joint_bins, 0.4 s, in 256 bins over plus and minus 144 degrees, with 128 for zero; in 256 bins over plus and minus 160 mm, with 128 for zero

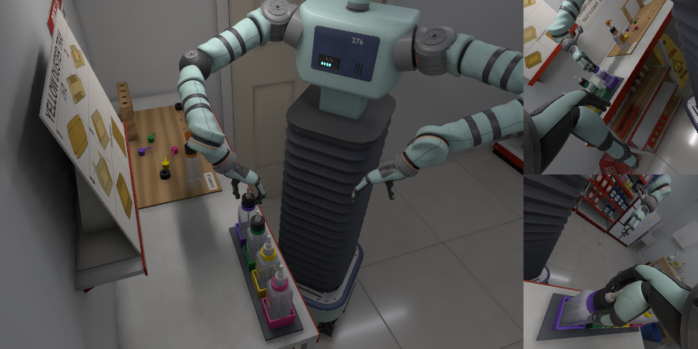R joints 67 40 -71 73 135 -74 -50, 486 -85 171, 0 1 -100, -23 97 1, 41, tips 13 12 105, 18 66 105, 4 66 105. L joints 65 85 -91 131 78 -30 14, 337 211 182, 0 0 -100, -50 87 0, 81, tips 13 10 103, 18 -89 104, 3 -90 105. Torso joints 402. Base. Camera 1122 280 879, -68 -35 -65, -47 89 1

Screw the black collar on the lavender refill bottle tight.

128 128 128 128 128 128 128 112 128 131 128 128 125 128 128 126 128 128 128 128 128 128 128 128 255 128 128 128 128 128 128 128 128 128 128 128 128 128
